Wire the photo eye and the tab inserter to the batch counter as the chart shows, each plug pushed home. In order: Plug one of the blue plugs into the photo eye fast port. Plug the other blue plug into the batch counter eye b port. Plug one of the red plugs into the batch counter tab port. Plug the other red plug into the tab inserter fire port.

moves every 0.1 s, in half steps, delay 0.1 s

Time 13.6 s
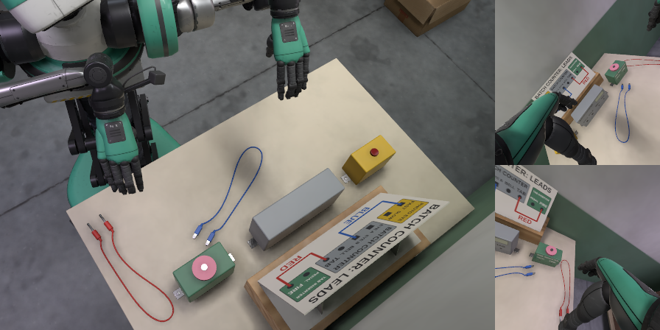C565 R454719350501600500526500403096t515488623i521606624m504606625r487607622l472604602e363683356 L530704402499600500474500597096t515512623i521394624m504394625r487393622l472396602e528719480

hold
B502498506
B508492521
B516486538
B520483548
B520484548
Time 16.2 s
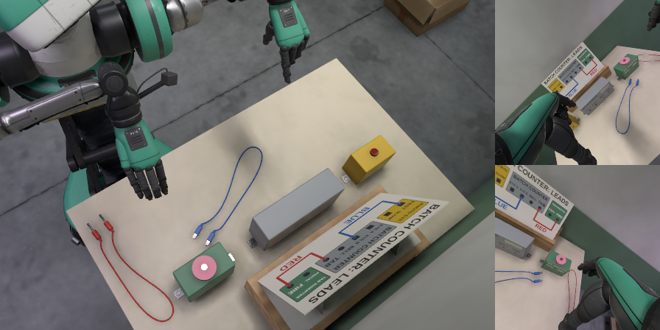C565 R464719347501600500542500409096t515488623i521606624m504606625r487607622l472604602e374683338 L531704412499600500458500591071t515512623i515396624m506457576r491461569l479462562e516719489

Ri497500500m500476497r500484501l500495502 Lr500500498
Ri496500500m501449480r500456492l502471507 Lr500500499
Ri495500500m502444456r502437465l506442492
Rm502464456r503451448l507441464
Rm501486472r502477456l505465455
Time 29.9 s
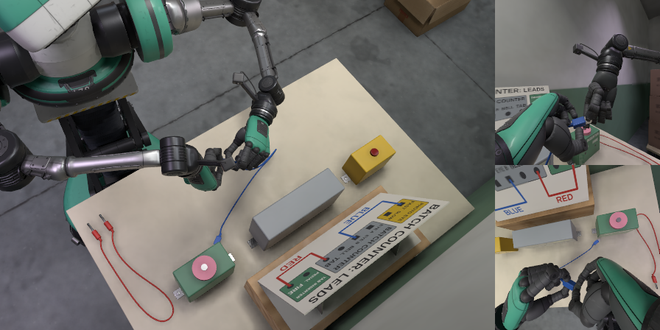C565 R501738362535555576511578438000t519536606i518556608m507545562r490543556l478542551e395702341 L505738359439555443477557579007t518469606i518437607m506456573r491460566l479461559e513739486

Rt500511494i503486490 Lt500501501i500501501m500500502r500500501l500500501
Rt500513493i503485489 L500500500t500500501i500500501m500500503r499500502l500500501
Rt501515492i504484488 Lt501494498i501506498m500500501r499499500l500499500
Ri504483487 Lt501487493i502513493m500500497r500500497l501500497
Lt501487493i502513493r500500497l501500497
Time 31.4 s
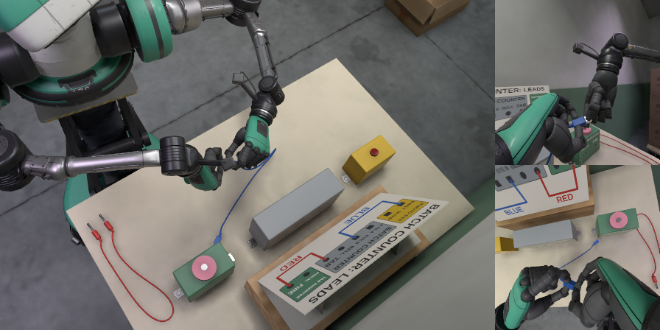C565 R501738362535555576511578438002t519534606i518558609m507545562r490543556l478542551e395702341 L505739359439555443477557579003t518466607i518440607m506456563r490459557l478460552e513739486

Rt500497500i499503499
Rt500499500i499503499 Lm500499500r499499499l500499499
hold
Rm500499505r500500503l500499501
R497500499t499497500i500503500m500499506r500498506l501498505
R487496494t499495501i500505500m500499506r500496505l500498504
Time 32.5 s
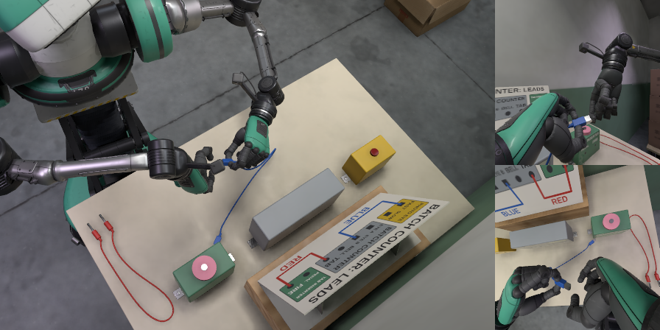C565 R495736359535555576511578438013t518527607i518567608m506544573r490541564l479539558e390702338 L505738359439555443477557579003t518466607i518441607m506455563r490458556l478458551e513739486

Rr500499501
Rr500499501
R498500501 L501500502
R484496495489502499500 L511506509503492501500
R467490490477502495500 L527514517505480503500
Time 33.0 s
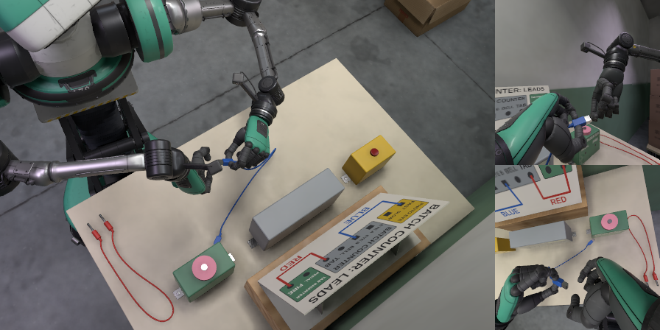C565 R494735358535555576511578438013t517527607i518567608m506543574r490540566l479539559e389702338 L505739359439555443477557579003t518466607i518441607m506455563r490458556l478458551e513740487

R444480483461500492500 L543522528509468503500
R425476478451500491500 L554530537513458502500
R421474478446502490500 L565536544516452503500e463470552
R426478480449502492500 L572538546518448504500e464470545
R446484484460500494500 L569536543516450505500e470474535
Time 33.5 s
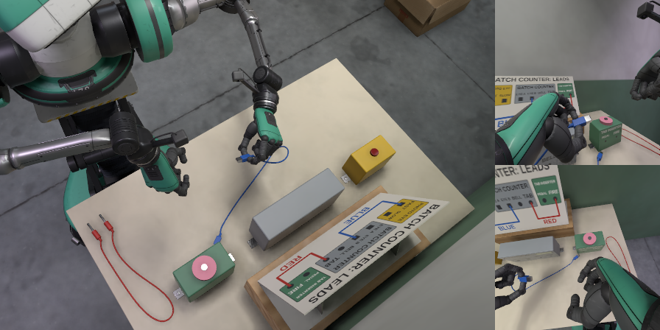C565 R479731353541576551515550415013t517527607i518567608m506543574r490540566l479539559e372691334 L518746366457559432451548573003t518466607i518441607m506455563r490458556l478458551e505736497

R467490488473500496500 L561532537512456504500e470504523
R479494492482500497500 L560532535512458504500e461552511
R488496496 L570536540515450508500e453590497
L578540546516444510500e456588487
L581544549515442512500e468570481
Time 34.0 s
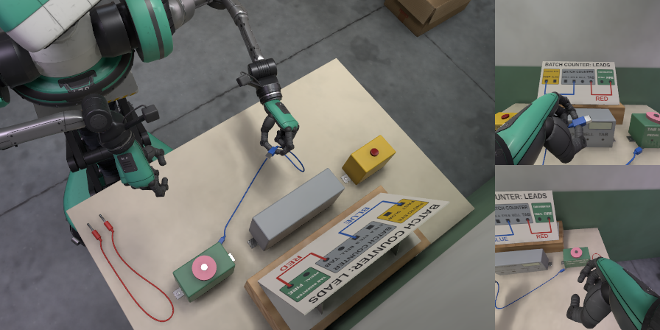C565 R470729349544584532516527405013t517527607i518567608m506543574r490540566l479539559e362685335 L540757378488568428418534546003t518466607i518441607m506455563r490458556l478458551e492748502

L581546549513444513500e482554477
R500500500 L581546547513446513500e493544473
L581544547511448513500e503534472
L583544548508452512500e510524473
L583546548506456513500e516520472
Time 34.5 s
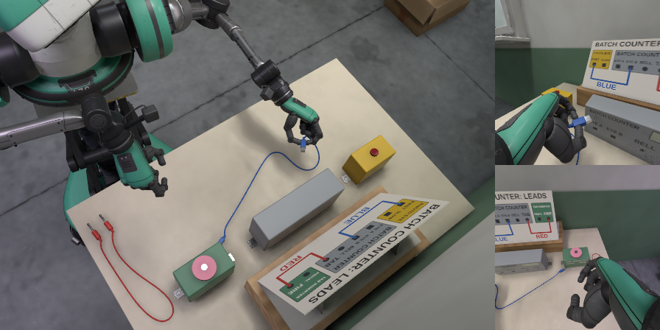C565 R470729349544584532516528405013t517527607i518567608m506543574r490540566l479539559e362685335 L560768390512575435403522507003t518466607i518441607m506455563r490458556l478458551e490757497

L583546548504458513500e520514470
L583546548504460513500e523512469
L583546546504462511500t501483489i502513493r500499500e527508468
L583546546504462511500e531504467
L583544546504462511500e534500463
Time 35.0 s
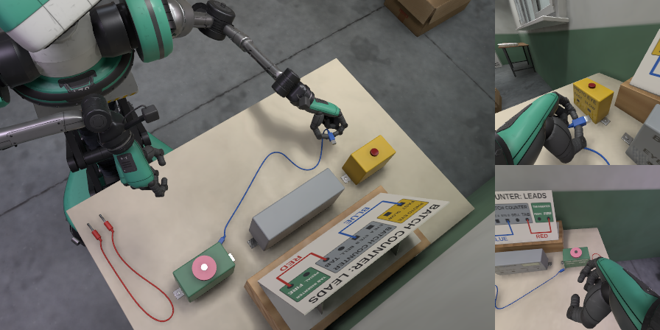C565 R470729349544584532516528405013t517527607i518567608m506543574r490540566l479539559e362685335 L586782404527580446406509467003t518466606i518440607m506455563r490458556l478458551e497761487

L579540541504464511500e537498460
L567534524501472510500e537494460
L552526506502480506500
L537518486
L523514475503496501500
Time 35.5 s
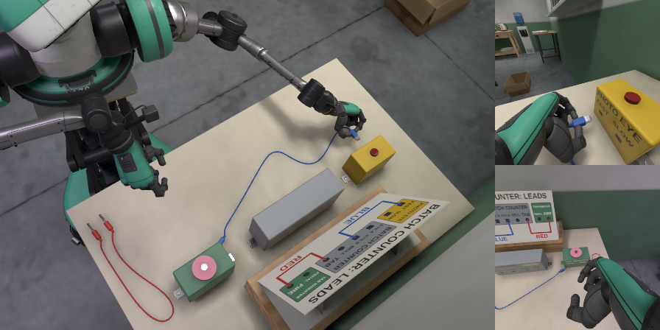C565 R470729349544584532516528405013t517527607i518567608m506543574r490540566l479539559e362685335 L603791411532583454416503445003t518466606i518440607m506455563r490457556l478458551e504760479

L513504483
L504500494
hold
hold
hold
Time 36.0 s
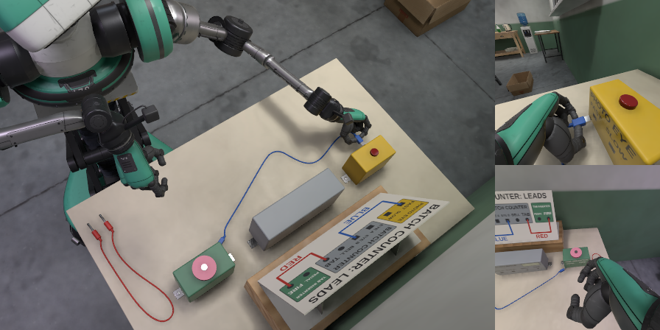C565 R470729349544584532516528405013t517527607i518567608m506543574r490540566l479539559e362685335 L606793408533584456417503444003t518465606i518440607m506455563r490457556l478458551e507760475

hold
L499500498498502501500
L503500495494504500500
L508500491492504501500
L508500491494502500500
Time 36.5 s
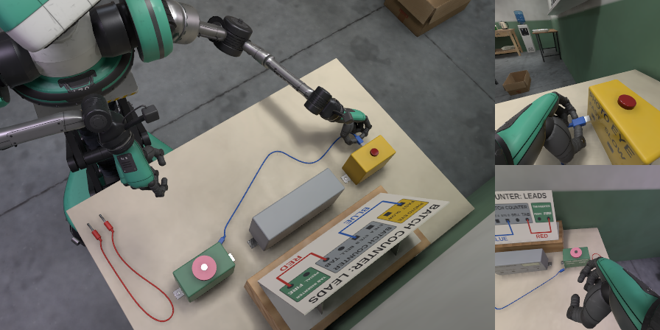C565 R470729349544584532516528405013t517527607i518567608m506543574r490540566l479539559e362685335 L607793407532582453416501445003t518465606i518440607m506455563r490457556l478458551e507760475

L508500491
L506500494
L504498494
L502498493
hold
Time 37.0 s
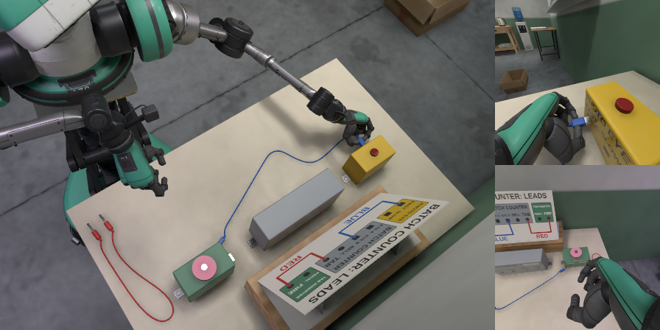C565 R470729350544584532516528405013t517527607i518567608m506543574r490540566l479539559e362685335 L608793406532581451416500446003t516465606i518440607m506455563r490457556l478458551e508760473

hold
L496500501
L492498509
L490500514
L490498516
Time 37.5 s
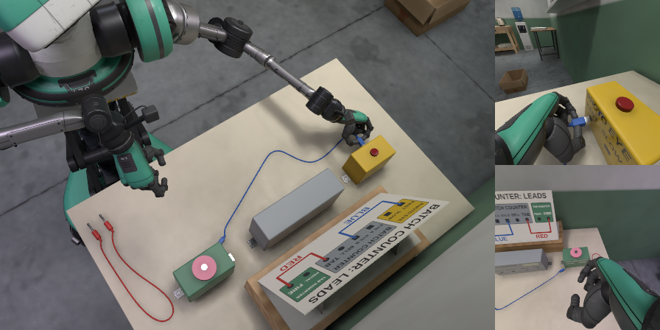C565 R470729349544584532516528405013t517527607i518567608m506543574r490540566l479539559e362685335 L608793406532581451416500446003t517465606i518440607m506455563r490457556l478458551e507760474

R499500503498500501500
L499498504
R500500500
L500500500
hold
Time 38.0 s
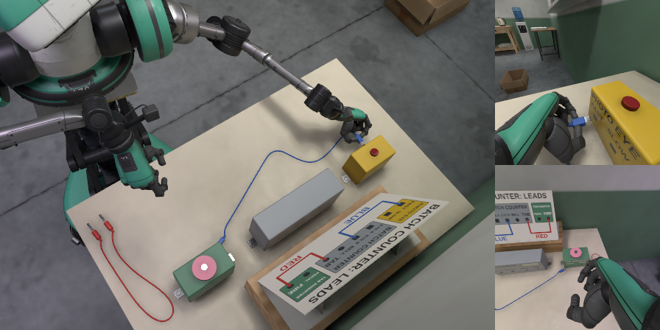C565 R470729349543584531516527405013t517527607i518567608m506543574r490540566l479539559e362685335 L607793408531581451416500446003t517465606i518440607m506455563r490457556l478458551e506761476

L502500493499494496500e505498496
R500498500 L504502488498490494500e506502487
L506500487499492496500
L507500489499496498500
L506500492
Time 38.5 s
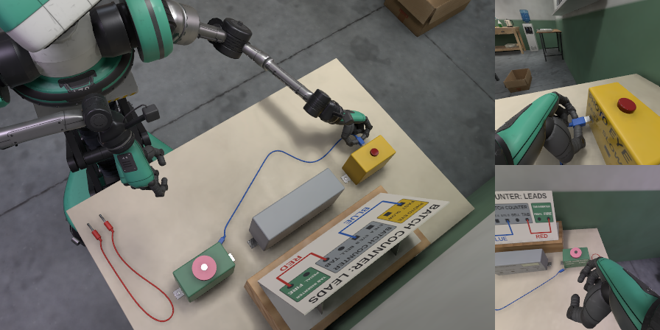C565 R470729349543584531516527405013t517527607i518567608m506543574r490540566l479539559e362685335 L608793406536580452419502441003t517465606i518440607m506455563r490457556l478458551e507761474

L504498492
hold
hold
hold
L499498496501492497500t504482488i503516491
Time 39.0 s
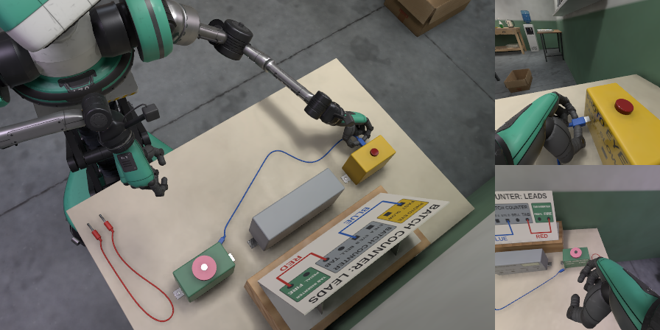C565 R470729349543584531516527405013t517527607i518567608m506543574r490540566l479539559e362685335 L609793405537580453419502441003t517465606i518440607m506455563r490457556l478458551e508761472

L496498495503486495500t504480486i503517490
L498498494497494497500t505479485i504519489
L504498494491506499500
L507498496493512504500t504479486
L507496496501512508500
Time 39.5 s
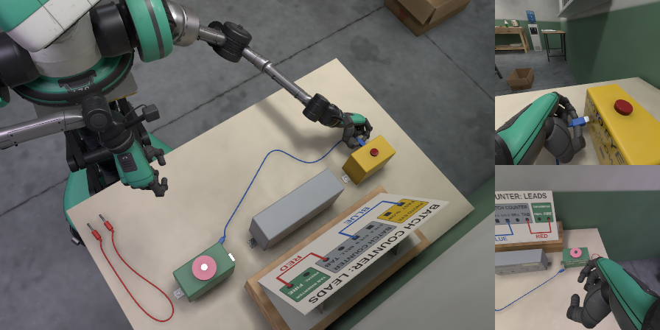C565 R470729349544584531516527405013t517527607i518567608m506543574r490540566l479539559e362685335 L609793405538579451420501440003t517465606i518440607m506455563r490457556l478458551e507762472

L506496492506502506500
L503496489511490503500
L502496487507484496500
L502498487499484490500
L503498491491496492500
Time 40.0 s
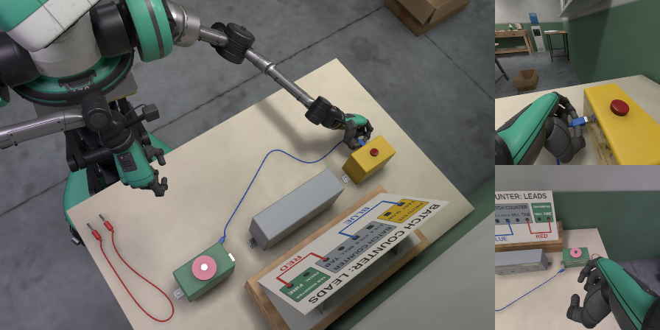C565 R470729349544584531516527405013t517527607i518567608m506543574r490540566l479539559e362685335 L609793404540581458424504435003t517465606i518440608m506455563r490457556l478458551e509761469

L506498492489508497500e499496509
L508496491493514504500
L509494489501512508500
L508494487506502506500
L506494485509490501500
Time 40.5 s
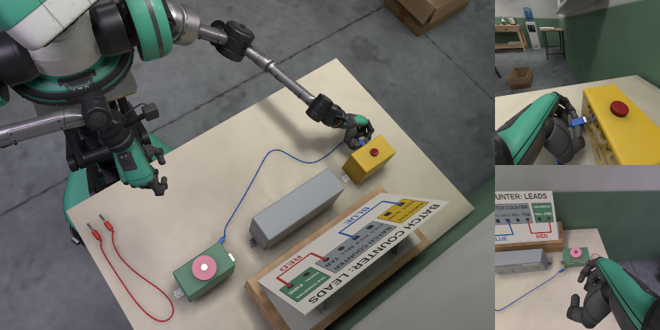C565 R470729350544584531516527405013t517527607i518567608m506543574r490540566l479539559e362685335 L609793403537580453421500439003t516465606i518440608m506455563r490457556l478458551e509760470

L503494484505486496500
L503496484499486490500
L506496485493498492500
L508498487489510497500
L509496489493516504500t506481488i505521487
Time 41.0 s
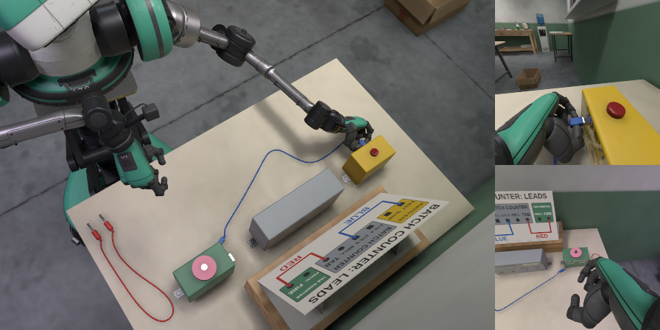C565 R470729350543584531516527405013t517527607i518567608m506543574r490540566l479539559e362685335 L610793402543579456426503433002t516464605i518439609m506455563r490457556l478458551e510761467

L507494489501514508500
L506494487503504503500
L505494484503492497500
hold
Lt504481489i505521486
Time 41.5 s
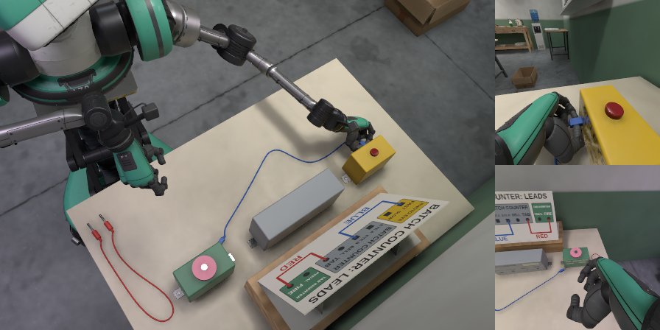C565 R470729350544584531516527405013t517527607i518567608m506543574r490540566l479539559e362685335 L610793402540580456425502434002t516464604i518439609m506455563r490457556l478458551e510761466

hold
hold
L501498496500510500500
L497502503499518498500e497490530
L496502506500514500500
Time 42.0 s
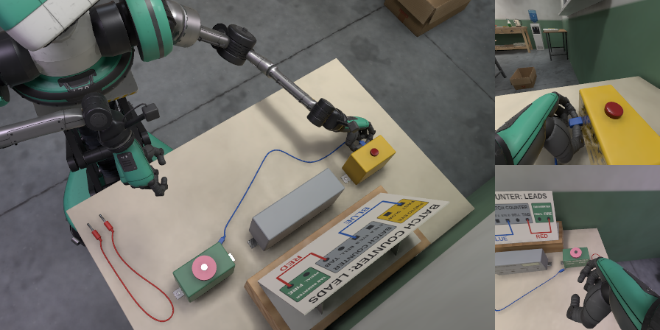C565 R470729349544584531516527405013t517527607i518567608m506543574r490540566l479539559e362685335 L610793402539580454422502437002t516464605i518439609m506455563r490457556l478458551e510761467

L495502504
L497502499
L498500494
hold
L499500496
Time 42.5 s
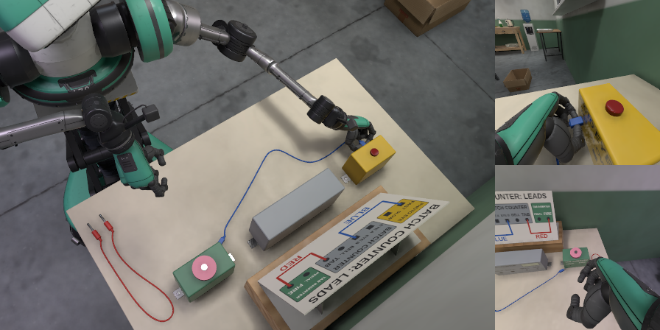C565 R470729349543584531516527405013t517527607i518567608m506543574r490540566l479539559e362685335 L610793402537580453419502441002t517464605i518439609m506455563r490457556l478458551e510759470

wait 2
Lt501490495i502512494
Lt500501500i500501500
L497500499i500499500
Lt500502500i500498500
Lt500502500i500498500
Lt500503501i500498500
L500500500t500503500i499497500
hold
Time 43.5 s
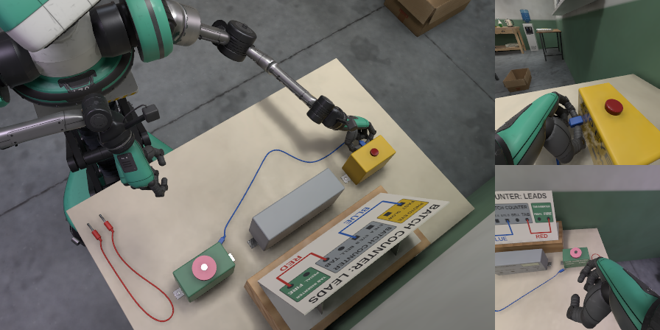C565 R470729349543584531516527405013t517527607i518567608m506543574r490540566l479539559e362685335 L610793402536580452419502441006t517467605i518436609m506455563r490457556l478458551e510759470

Lm500500501
Lt500501500i500501499m500501505r500500503l500501501
L499488503t500503501i500499499m500502507r500501504l501502505
L496468506500502500500t500504501m500503505r500504505l500502504
L485454520500506500500i500499499m500500506r500502506l501502506
